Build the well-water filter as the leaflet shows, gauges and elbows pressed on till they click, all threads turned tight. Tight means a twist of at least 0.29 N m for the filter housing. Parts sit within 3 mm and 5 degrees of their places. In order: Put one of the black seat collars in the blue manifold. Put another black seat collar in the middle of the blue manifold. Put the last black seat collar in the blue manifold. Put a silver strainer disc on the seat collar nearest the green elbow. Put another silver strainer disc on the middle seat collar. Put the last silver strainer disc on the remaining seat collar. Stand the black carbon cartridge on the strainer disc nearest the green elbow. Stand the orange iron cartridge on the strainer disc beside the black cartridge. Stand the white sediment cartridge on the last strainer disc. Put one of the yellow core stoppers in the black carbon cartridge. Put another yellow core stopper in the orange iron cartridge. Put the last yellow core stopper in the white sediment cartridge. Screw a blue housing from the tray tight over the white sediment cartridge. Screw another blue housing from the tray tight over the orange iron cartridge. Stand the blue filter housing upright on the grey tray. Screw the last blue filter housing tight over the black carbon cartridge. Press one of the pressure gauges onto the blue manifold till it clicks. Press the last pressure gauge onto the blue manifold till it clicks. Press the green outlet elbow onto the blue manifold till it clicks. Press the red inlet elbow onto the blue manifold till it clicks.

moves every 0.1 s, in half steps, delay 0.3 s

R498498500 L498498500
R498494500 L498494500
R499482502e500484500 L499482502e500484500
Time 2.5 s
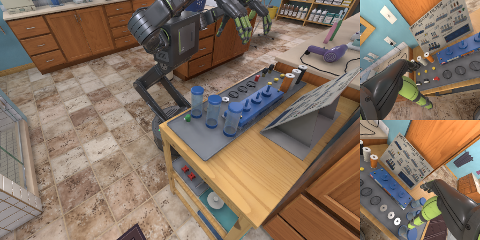C544 R546561425500600501579501439096t515488623i521606624m504606625r487607622l472604602e465546412 L598579500499600501421499561096t515512623i521394624m504394625r487393622l472396602e601558583

R499464502e500466500 L499464502e500466502
R499452502e500456500 L498452500e500456500
R498446500e502454501 L498446500e499454496
R498448500e502456501 L498448500e500456498
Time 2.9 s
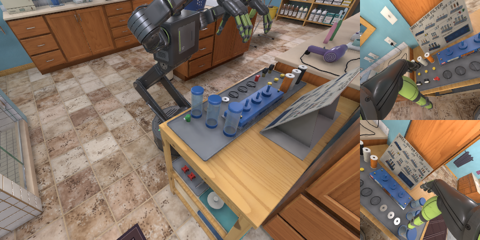C544 R546555425500600501579501439096t515488623i521606624m504606625r487607622l472604602e465542412 L598574500499600500421499561096t515512623i521394624m504394625r487393622l472396602e601554583

R497458503e500460500 L499458502e500460500
R497462503e500462500 L499462502e500462502
R498460500e500462500 L499460502e500462500
R498458500e500460500 L498458500e500460500
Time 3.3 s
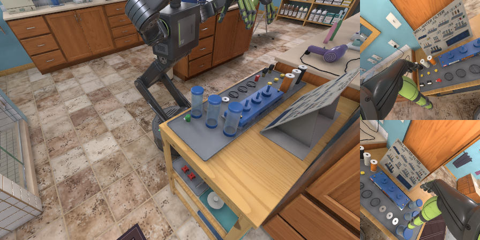C544 R546546425500600501579501439096t515488623i521606624m504606625r487607622l472604602e465532412 L598564500499600501421499561096t515512623i521394624m504394625r487393622l472396602e601545583

R499466502e500464498 L496466501e500464502
R499482502e497476497 L496482501e503476503
L499494502
R498498500
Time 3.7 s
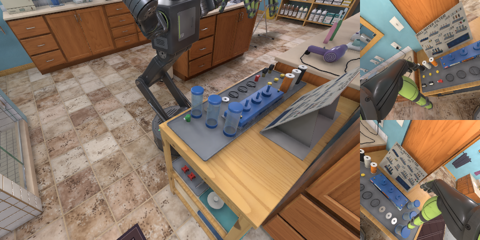C544 R546538425500600501579501439096t515488623i521606624m504606625r487607622l472604602e465524412 L598556500499600500421499561096t515512623i521394624m504394625r487393622l472396602e601536583

hold
hold
hold
B502504496
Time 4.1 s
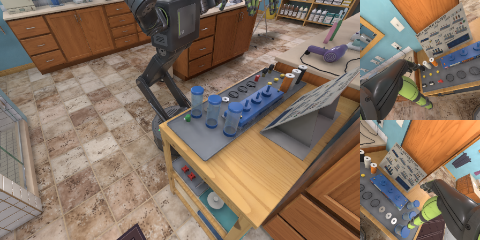C544 R546538425499600501579501439096t515488623i521606624m504606625r487607622l472604602e465523412 L598556500499600501421499561096t515512623i521394624m504394625r487393622l472396602e601535583

B506514487
B513528476
B519540466
B522547459
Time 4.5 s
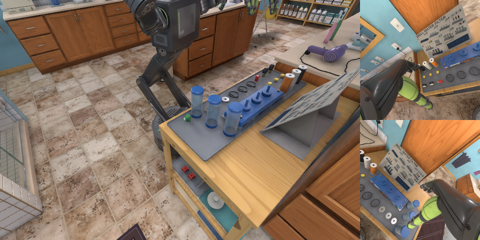C544 R545538424500600501578501437096t515488623i521606624m504606625r487607622l472604602e465523413 L598555499500600501422499563096t515512623i521394624m504394625r487393622l472396602e604535582

B524550455
B524550456
B521544461
B516534469
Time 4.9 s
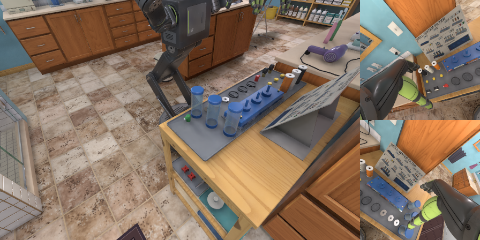C544 R554537428499600500570501429096t515488623i521606624m504606625r487607622l472604602e471522426 L616556496499600500430499572096t515512623i521394624m504394625r487393622l472396602e629535578

B510522480
B504509492
hold
hold
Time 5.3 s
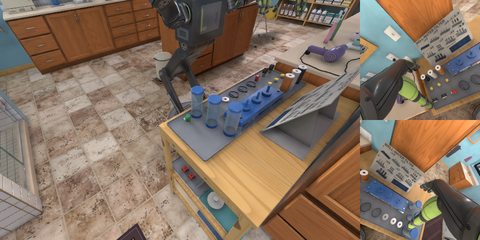C544 R560538429499600501563501422096t515488623i521606624m504606625r487607622l472604602e476523435 L628556491499600501438499578096t515512623i521394624m504394625r487393622l472396602e649534570

hold
hold
hold
hold
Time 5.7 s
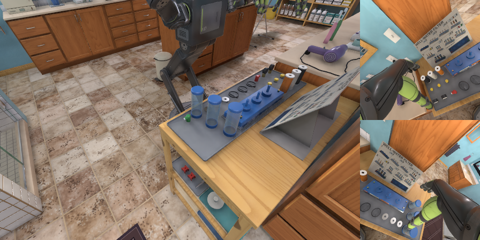C544 R557537429500600501563501422096t515488623i521606624m504606625r487607622l472604602e476523435 L625555490500600501438499578096t515512623i521394624m504394625r487393622l472396602e649535570

hold
hold
hold
hold
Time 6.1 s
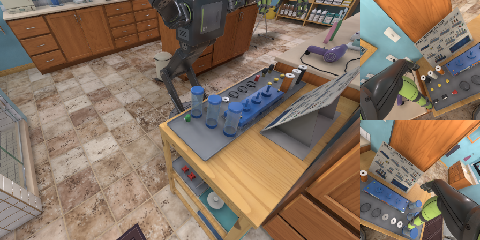C544 R559538429499600501563501422096t515488623i521606624m504606625r487607622l472604602e476523435 L627556490499600501438499578096t515512623i521394624m504394625r487393622l472396602e649535570

Rr500499500
Ri501500500m501500500r500480501l501492504
Ri502500500m502500500r501448487l503463506
Ri502500500r502439457l507440486
Rr502461448l506449460
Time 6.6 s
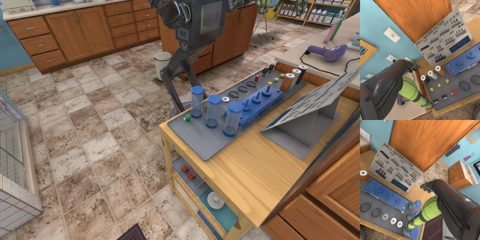C544 R558537429500600501563501422096t515488623i521606624m504606625r487605622l472604602e476523435 L627556490499600501438499578096t515512623i521394624m504394625r487393622l472396602e649535570

Rr502488463l507477456
Rr501499489l501497473
Rr500500498l500500490
Rr500500498l499501497
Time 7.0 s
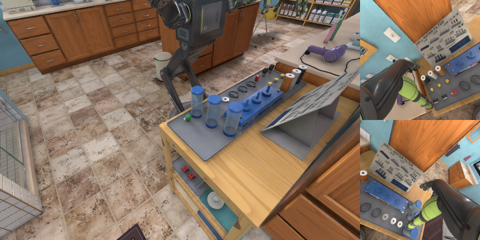C544 R558538429500600501563501422096t515488623i523605624m506606625r490540575l480539578e476523435 L626556490499600501438499578096t515512623i521394624m504394625r487393622l472396602e649535570

Rl500500498 Lr500502500
Rr500500498l500500499 Li501500500m501500500r500520501l501508504
Li502500500r501551487l503537506
Li502500500m502500500r502561457l507561486
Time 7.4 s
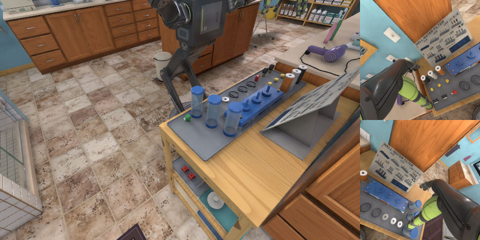C544 R558538429500600501563501422096t515488623i523606624m506606625r490540568l479539560e476523435 L626556490499600501438499578096t515512623i521394624m504394625r487394622l472396602e649535570

Lr502539448l506551460
Lr502513465l504524457
Lr501501488l500503472
Ll500500492
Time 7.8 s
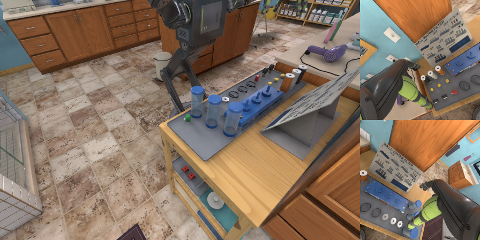C544 R558538429500600501563501422096t515488623i523606624m506606625r490540567l479539560e476523435 L626556490499600501438499578096t515512623i523395624m506394625r489459581l478458588e649535570

R499502502t500505501i500493501m500494500 Lt500495501i500507501m500506500r500499496l500499496
R501520506500506500500t500510501i500492501m500490500 Lt500490501i500508501m500510500
R503544512500512500500t500508501i500493501m500495500 Lt500492501i501507501m500505500
R506570515498516500500m500495500 Lt500496500m500504500
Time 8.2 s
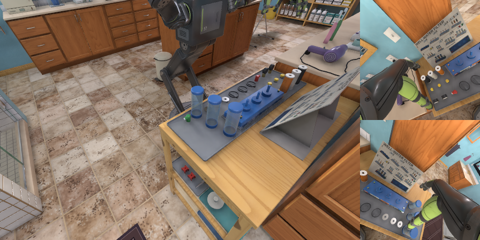C544 R558538429500600501562501422095t515491624i523601625m506603625r490540567l479539560e476523435 L626556490499600501438499578096t515509624i523399625m506398625r490460567l479461561e649535570

R509588518498520500500t500506501i500496500r500500499l500500499 Lt500494501i500504500m500503500r500500499l500500499
R510596522500522498500t500501500i501499500l501500500 Lt500499500i500501500m500502500r500501500l501500500
R510598522500522498500t500506500i500499500m500498500l500500499
R510598522498524500500t500498500i500501500m501500500l500500501e528518489
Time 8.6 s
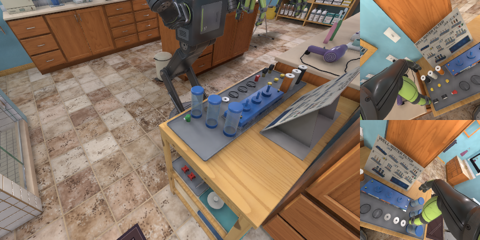C544 R560552432499600500553500415082t515498625i523595626m506596625r490540567l479539560e477526433 L626556490499600501438499578083t515502625i524405626m506403625r490460566l478461559e649535570

R510598522498524500500e536518489 L499502502
R510598522500524500500m500501500e542524488 L499522504500494500500r500499500
R509598520500524498500 L499546506500488500500
R509600520498522499500 L498574507500482498500
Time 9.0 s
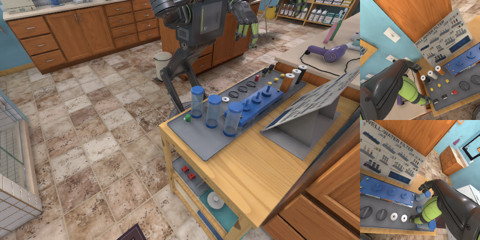C544 R562575437500600499537499407081t515499625i523595626m507595625r490540566l479539560e483531431 L626556490499600501438499578083t515502624i524404626m506404625r490460566l479461560e649535570

R510598522498522500500l500500499 L498592509498478499500
R510598522500524500500 L499600511498476499500
R509598520500524498500 L499602511498476499500
R508598523498524499500 L496604509500476500500e507536488
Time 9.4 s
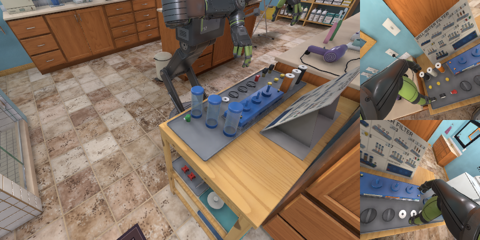C544 R565597441500600499519499402082t515498625i523595626m506596625r490540566l479539560e495539428 L627572492500600500428500569083t515502624i524404626m506404625r490460566l479461560e651541571

R508598523498522499500e564552507 L496602509500476500500e504534483
R509594520500522498500e563534515 L498598509500476498500
R508584517500520500500e555532515 L498590509498478499500
R505564513500516500500 L498570509498484499500
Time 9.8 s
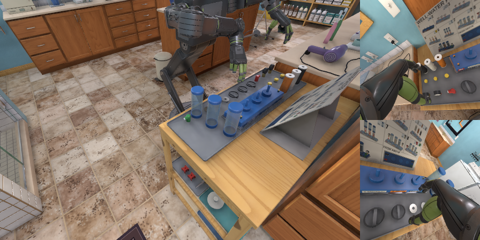C544 R567620446500600498501498400082t515498625i523595626m506596625r490540566l478539559e509551429 L627595494501600500416501555083t515502624i524404626m506404625r490460566l479461560e652549568

R502542510500510498500 L497546505500488498500
R499522506 L497522503
R499504502500502500500
hold
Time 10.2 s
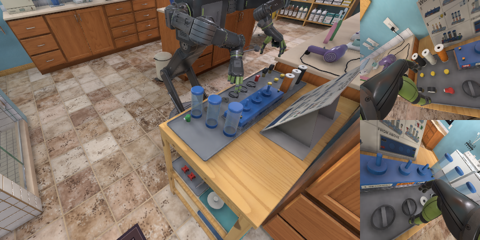C544 R569635449500600498489498401082t515498625i523595626m506596625r490540566l478539559e518558432 L627611495502600499410502543083t515502624i524404626m506404625r490460566l479461560e653557564

hold
L498498500
hold
hold
hold
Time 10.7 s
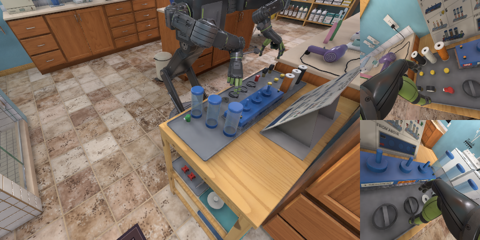C544 R569636450499600498488498401082t515498625i523595626m506596625r490540566l478539559e519559432 L627612495502600499409502542083t515502624i524404626m506404625r490460566l479461560e652557564

hold
R496496501 L496496501
hold
L496496501
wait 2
R496516499t500503500i500496500m500495500
R496534499500500498500
R496540501m500495500
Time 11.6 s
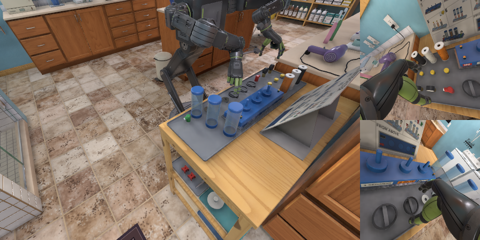C544 R569636450499600498488498401082t515498625i523595626m506596625r490540566l478539559e519559432 L626612495502600499409502542083t515502624i524404626m506404625r490460566l479461560e652557564

R496536501t500503500i500497500m500495500
R498524500i500497500m500495500
R498514500i500497500m500495500
Rt500502500i500496500m500495500
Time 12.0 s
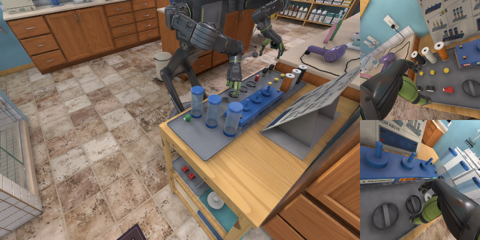C544 R568644450500600498488498401073t515502625i523591626m506589625r490540566l478539559e520564432 L626612495502600499409502542083t515502624i524404626m506404625r490460566l479461560e652557564

Rt500502500m500495500
Rt500502500i500496500m500495500
Rt500502500i500496500m500495500
Rt500502500i500496500m500495500
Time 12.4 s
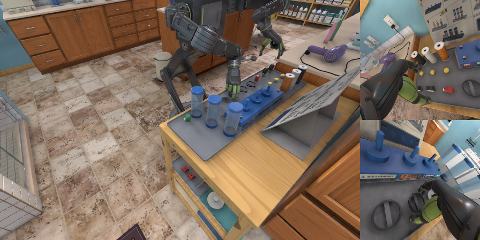C544 R568646450500600498488498401066t515504625i523587626m506584625r490540566l478539559e520565432 L626612495502600499409502542083t515502624i524404626m506404625r490460566l479461560e652557564

Rt500502500i500496500m500495500
Rt500503500i500496500m500495500
Ri500495500m500495500
R498496500t500498500i500495500m501500500
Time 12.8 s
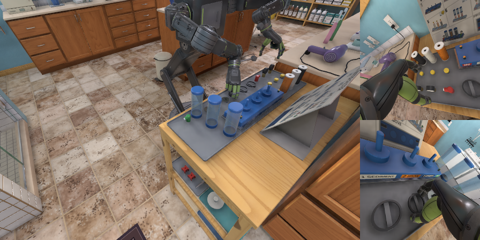C544 R568646450500600498488498401058t515506625i523582626m506577625r490540566l478539559e520565432 L626612495502600499409502542083t515502624i524404626m506404625r490460566l479461560e652557564

R499480494500498500500i500494500
R500460484500496500500i500494500
R501446461500490500500t500502500i500499500m500498500
R502438440498484500500t500508500i500499499m499496499r500501499l501500499 L496500499500498500500
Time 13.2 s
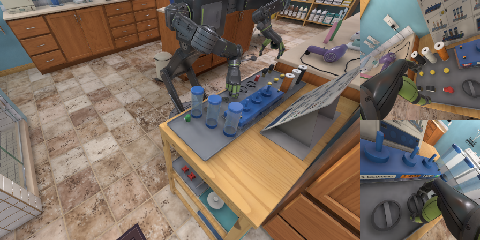C544 R569644449500600498488498401056t515505625i523575626m507576626r490540566l478539559e519564432 L626612495502600499409502542083t515502624i524404626m506404625r490460566l479461560e652557564

R503436429498482500500t501513500i500497499m499494499r500500497l501500497 L483510490500494500500
R504434425500482500500i500495499 L470524479500490500500
R505436420500482500500t500512499i499493499m500493498r500500497l501500497 L459538467500486500500
R505444419500482500500r500500497 L446548458500482500500e474520401
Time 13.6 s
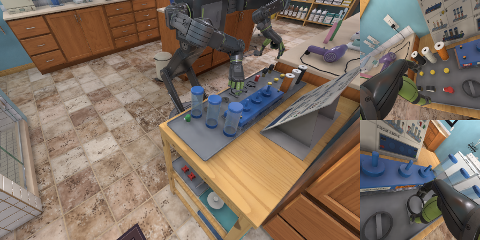C544 R570632437500600497499497400053t515506625i524575625m506574625r490540565l479539558e510553429 L625613495502600499409502541083t515502624i524404626m506404625r490460566l479461560e652558561

R505462419500480500500r500500497l500500498 L439554455500480500500e460498388
R505480420500480500500r500500497l500500498 L439556453500478500500e451484386
R505492435498484499500 L444552456500478500500e447496402
R504496456498488499500r500501497l500501498 L449548461500480500500e450518422
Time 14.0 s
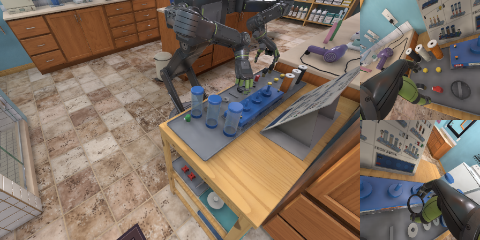C544 R571620419500600498514498401052t515506624i523574625m506573625r490540561l479539555e498546427 L615624486502600499404502528083t515502624i524404626m506404625r490460566l479461560e646561541

R502496481 L462536472500486502500
L475522483500492500500
Rr499501499l500501499 L488510495498496500500
hold
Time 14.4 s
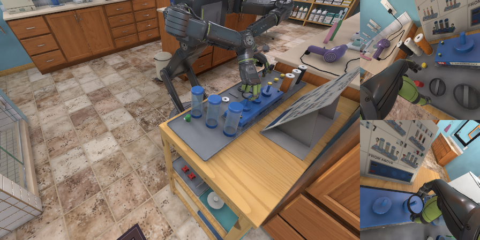C544 R572620408501600497522497403052t515506624i523574625m506573625r491540558l479540553e494546427 L604634477502600500401502515083t515502624i524404626m506404625r490460566l479461560e635563523

hold
Rr500502499l500501499 L500498502500500500500
hold
hold
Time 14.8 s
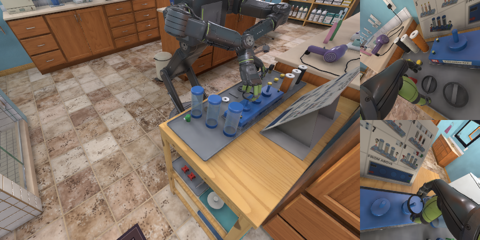C544 R572620408501600497522497403052t515506624i523574625m506573625r490541557l478541552e494546427 L602636476502600500401502512083t515502624i524404626m506404625r490460566l479461560e634565521

L499498502
hold
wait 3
R501498504 L500498502
L503498503
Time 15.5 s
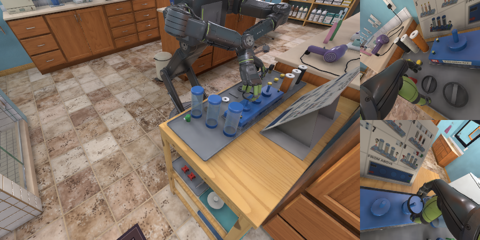C544 R572620408501600497522497403052t515506624i523574625m506573625r490543556l478542551e494546427 L602636475502600500401502512083t515502624i524404626m506404625r490460566l479461560e634565521

R501498504
hold
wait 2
R500516498 L500516500t500495500i500504500m500505500
R499536494502500501500 L501532498
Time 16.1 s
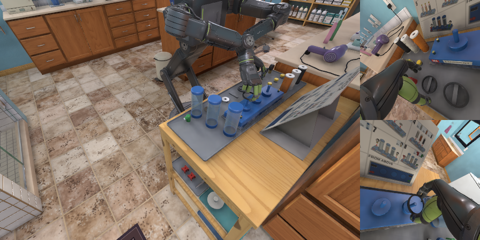C544 R572620409501600497522497403052t515506624i523574625m506573625r490543556l478542551e494546427 L603636476502600500401502512083t515502624i524404626m506404625r490460566l479461560e634565521

R497550495 L501538498t500495500m500505500
R497550497 L502534500t500495500i500504500m500505500
R498540500 L499524502t500495500m500505500
R500528502 L499512502t500495500i500503500m500505500
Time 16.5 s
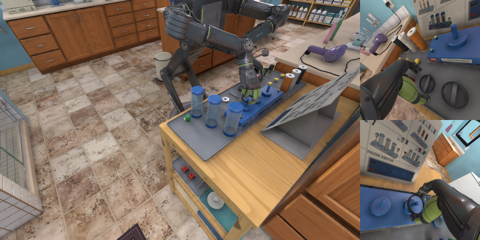C544 R572627407500600498522498403052t515506624i523574625m506573625r490543556l478542551e495550426 L603642475502600500401502512074t515497624i524408626m506409625r490460566l479461560e633569521

R500520502 Lt500496500i500503500m500505500
R499518502500498500500 L500500502t500496500i500504500m500505500
R500510502 Lt500496500i500504500m500505500
Lt500496500i500504500m500505500
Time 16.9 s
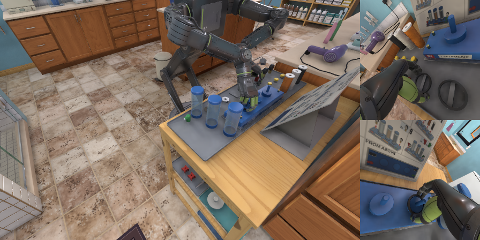C544 R572635407500600498522498402052t515506624i523574625m506573625r490543556l478542551e497554426 L603646475502600500401502512063t515491624i524412626m506415625r490460566l479461560e633571521

Lt500501500i500504500m501500500
Li500504500
Li500505500
Li500505500
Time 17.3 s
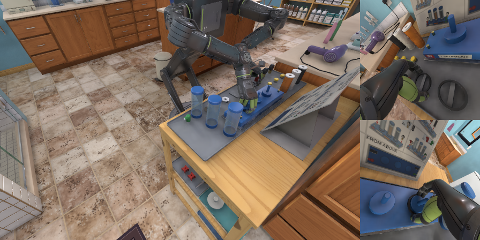C544 R572636407500600498523498403052t515506624i523574625m506573625r490543556l478542551e497555426 L603646475502600500401502512056t515489624i524418626m506419626r490460566l479461560e633571521

Rt501509500i500495499m500496499 Lt500495500i500501500m499502500
R499498502500502500500t500503500i500498500m500499500 Lt500490499i499501499m499504499r500500498l500500498
R499498502500504500500t500499500i500501500m500501500 Lt501486499i499503499m500506499r500500497
Rt500497500i500503500m500503500 Li499506499m500505499l500500497
Rt500495500i500505500m500505500 Li500508499m500507499r500500497
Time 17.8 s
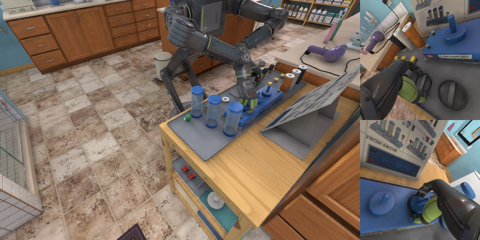C544 R572636407500600499522499403053t515505624i524574625m506573625r490543556l478542551e497555426 L603646475502600500401502512055t515489624i524419626m506419625r490460566l479461559e633571521

R500494502t500490500i500516500m500517500r500498504l500498504 Lr500500497l501500498
R500488502i500514500m500515500r500499504l500499503 Lt500488499l501499498
R499470502t500499500r500498507l501498505 Li499507500r500500497l500500498
R489454505t500507500m500502500l501500503
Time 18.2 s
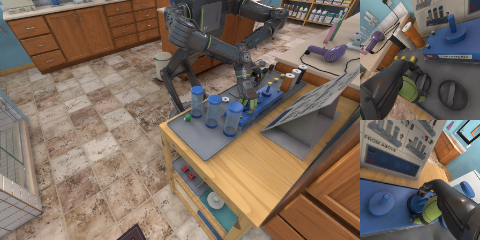C544 R572636407500600499521499402062t515501624i524579626m506578625r490543556l478542551e497555426 L603646475502600500401502512053t515488624i524420625m506420625r491460562l479461556e633571521

R463442509r500499505l500500503 Lr499500497l500500498
R435440512r500500502l500500502 L499496502
R419440514r500500502 L497480497500502500500
R417440514502500501500l500500501 L496460484500504500500r500499499l500499498e498472492
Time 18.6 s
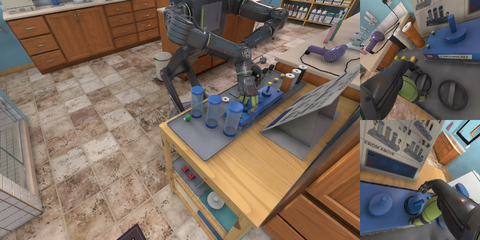C544 R568627408501600498521498402074t515501624i524591625m506591625r490540564l478540557e492551426 L603646475502600500401502512053t515488624i524420625m506421625r490460559l479460554e633571521

R417438514l500500501 L492450459500510500500e489462482
R417440514 L487446437500516500500
R415446515 L482442426500518500500r500499499l500499499
R411452516502498501500l501499501 L481440424498518500500
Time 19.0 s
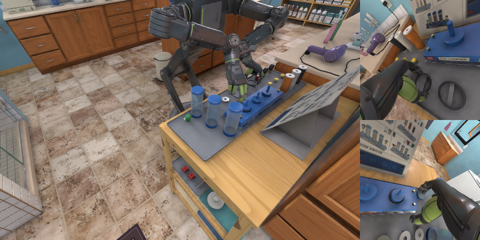C544 R550614410501600499521498402073t515502624i524591625m506591625r490540566l478540558e471545428 L602639470502600500401502516053t515488624i524420625m506421625r490459557l478459551e632566519

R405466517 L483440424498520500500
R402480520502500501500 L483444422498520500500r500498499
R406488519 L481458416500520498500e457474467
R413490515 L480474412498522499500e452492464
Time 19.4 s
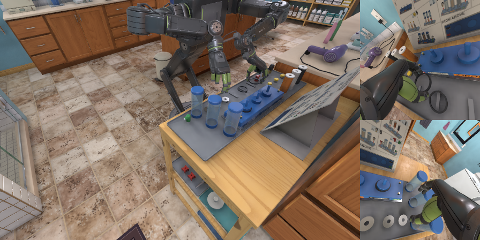C544 R533605413501600499522499403073t515502624i524591625m506591625r490540566l479539559e448547437 L598628455502600500404502528053t515488624i524420625m506421625r490458556l478458551e626559513

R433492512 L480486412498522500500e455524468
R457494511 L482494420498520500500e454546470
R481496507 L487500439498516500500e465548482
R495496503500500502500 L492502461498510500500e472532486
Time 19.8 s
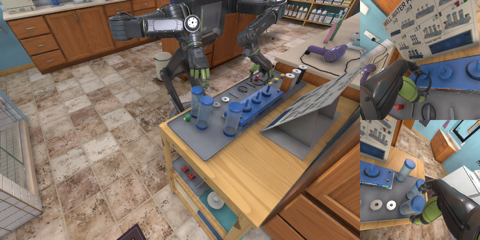C544 R513602416501600500522499402073t515502624i524591625m506591625r490540566l479539560e430558450 L594620435502600500410502543053t515488624i524420625m506421625r490457555l478458550e616558505

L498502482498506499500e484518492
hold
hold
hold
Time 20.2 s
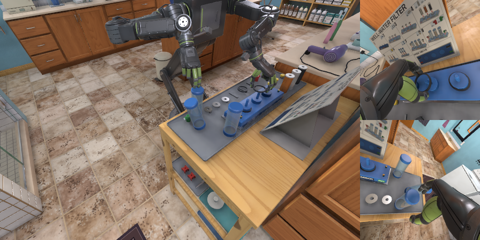C544 R509602417500600500522500403073t515502624i524591625m506591625r490540566l479539560e428560452 L592620423501600500415501553053t515488624i524420625m506421625r490457555l478458550e610565502

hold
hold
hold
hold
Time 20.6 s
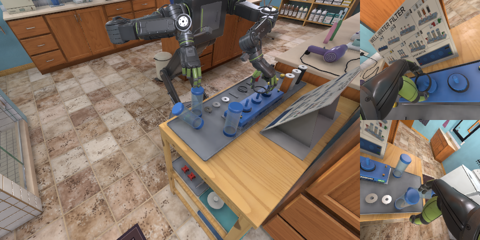C544 R509602417500600500522500402073t515502624i524591625m506591625r490540566l479539560e428560452 L591620423502600499415502553053t515488624i524420625m506421625r490457555l478458550e610566502

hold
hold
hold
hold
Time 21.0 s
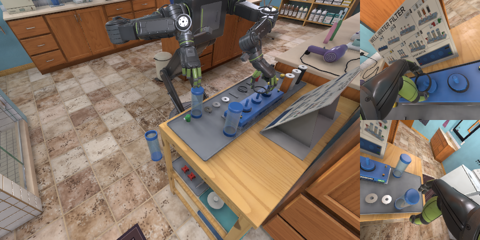C544 R509602417500600500522500402073t515502624i524591625m506591625r490540566l479539560e428560452 L591620423502600499415502553053t515488624i524420625m506421625r490457555l478458550e610566502

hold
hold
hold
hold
